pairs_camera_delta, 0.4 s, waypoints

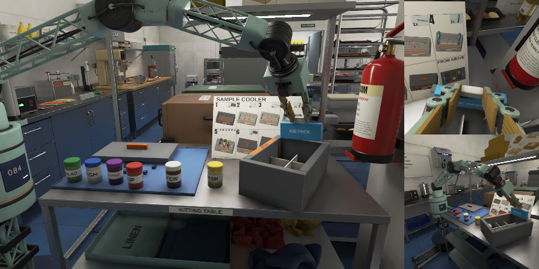R 364 -71 983, 45 59 67, 81 6 -59, 43. Base. Camera 1302, -2 -96 -28

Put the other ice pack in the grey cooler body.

position x=-1 y=+6 z=+3 rotation rx=+0.7 ry=-0.3 rz=+0.9 grip=-12
